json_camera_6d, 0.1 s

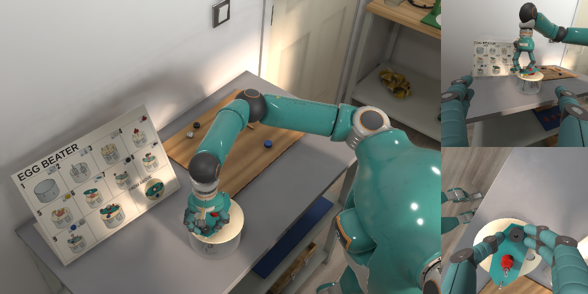R -37 211 1222, 0 70 72, -100 -4 4, 29, tips 0 -24 145, 12 23 146, -12 23 147. L 64 370 995, -49 -58 66, 87 -35 34, 126, tips 0 75 145, 12 -74 147, -12 -74 147. Base. Camera 1170, 0 -70 -72
{"right": {"position": [-0.037, 0.211, 1.222], "rotation": [-0.060, 0.714, -0.697, -0.998, -0.041, 0.044], "gripper": 0.029, "thumb": [0.000, -0.024, 0.145], "index": [0.012, 0.023, 0.146], "middle": [-0.012, 0.023, 0.147]}, "left": {"position": [0.064, 0.370, 0.995], "rotation": [-0.032, -0.738, -0.674, 0.873, -0.350, 0.341], "gripper": 0.126, "thumb": [0.000, 0.075, 0.145], "index": [0.012, -0.074, 0.147], "middle": [-0.012, -0.074, 0.147]}, "base": [0.000, 0.000, 0.000]}

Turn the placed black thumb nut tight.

{"right": {"position": [-0.038, 0.210, 1.224], "rotation": [0.439, 0.642, -0.628, -0.898, 0.318, -0.303], "gripper": 0.030, "thumb": [0.000, -0.024, 0.145], "index": [0.012, 0.023, 0.146], "middle": [-0.012, 0.023, 0.146]}, "left": {"position": [0.064, 0.370, 0.995], "rotation": [-0.033, -0.738, -0.674, 0.873, -0.350, 0.341], "gripper": 0.126, "thumb": [0.000, 0.075, 0.145], "index": [0.012, -0.074, 0.147], "middle": [-0.012, -0.074, 0.147]}, "base": [0.000, 0.000, 0.000]}
